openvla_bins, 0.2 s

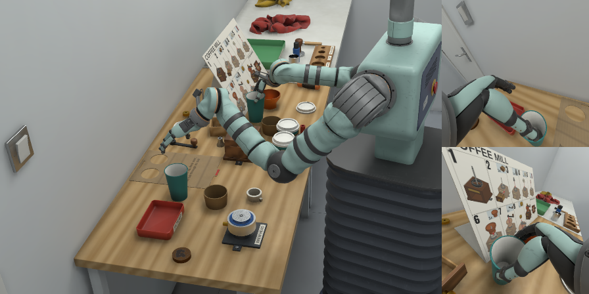R 137 -200 2299, -44 74 51, 5 -54 84, 69, tips 13 -1 104, 18 80 105, 4 80 105. L -142 -14 1833, -26 54 80, 77 -38 51, 81, tips 13 10 103, 18 -89 104, 3 -90 105. Base. Camera 1182, -6 -84 -54

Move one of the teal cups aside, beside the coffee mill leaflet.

128 127 128 128 128 128 213 128 126 127 128 129 128 128 128 128 128 146 142 128 128 128 255 128 128 128 128 128 128 128 128 128 128 128 128
